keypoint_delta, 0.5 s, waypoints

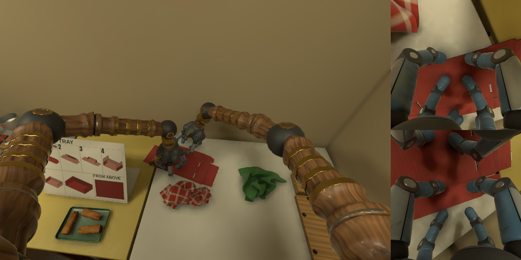R -62 830 668, -45 89 -9, -22 -2 98, 62, tips 0 -41 179, 41 0 179, 0 40 179, -44 7 179. L -130 848 542, -4 100 -3, -100 -4 -8, 48, tips 0 37 178, 38 0 179, 0 -31 176, -32 1 176. Base. Camera 866, 0 72 69, 100 0 0

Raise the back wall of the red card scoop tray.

R497494497498497491495500499t500500500i500500500m500501500r508485499 L500514501460499492539502499t500509504i501500500m499469510r471496509 B500500500
